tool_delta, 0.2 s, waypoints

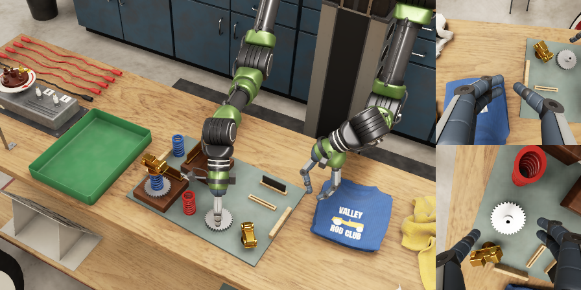R -5 1151 904, 0 100 0, 5 0 100, 95, tips 0 -57 145, 12 56 147, -12 56 147. L 254 1057 877, -23 91 -35, -85 -2 52, 16, tips 0 17 146, 12 -16 147, -12 -16 147. Base. Camera 1232, 0 71 71, 100 1 0

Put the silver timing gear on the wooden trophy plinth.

R500500500500500500501t500500500i500500500m500500500 L500502500500500500499t500500500i500500500m500500500 B500500500
